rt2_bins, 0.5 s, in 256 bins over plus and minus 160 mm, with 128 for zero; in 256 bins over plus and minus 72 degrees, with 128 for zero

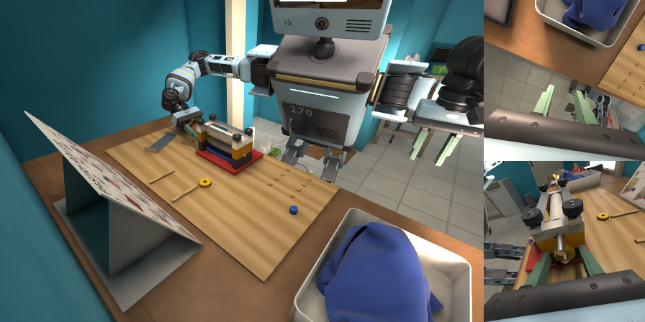R 408 -324 71, 15 89 -43, 99 -17 0, 54. L 399 334 196, 0 0 -100, 2 -100 0, 39. Base. Camera 999 197 470, -72 -42 -55, -52 85 2

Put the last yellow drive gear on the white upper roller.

0 126 116 140 126 128 128 130 128 128 128 128 128 128 165 128 128 128
